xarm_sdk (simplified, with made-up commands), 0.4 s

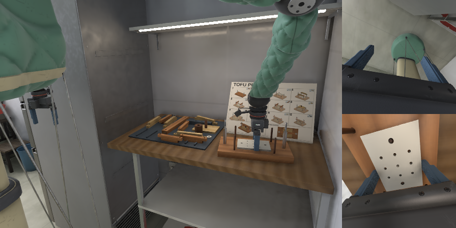R 538 -742 842, 0 0 -100, 100 -5 0, 98. L 366 228 965, 0 0 -100, 0 -100 0, 110. Base. Camera -425 -631 1265, 92 27 -28, 26 -96 -5
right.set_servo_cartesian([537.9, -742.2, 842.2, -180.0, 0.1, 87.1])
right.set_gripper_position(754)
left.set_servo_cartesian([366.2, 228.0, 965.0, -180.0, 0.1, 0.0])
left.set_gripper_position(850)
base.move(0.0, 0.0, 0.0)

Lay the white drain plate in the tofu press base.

right.set_servo_cartesian([537.9, -742.1, 840.7, -180.0, 0.1, 87.1])
right.set_gripper_position(832)
left.set_servo_cartesian([366.0, 228.2, 965.0, -180.0, 0.1, 0.0])
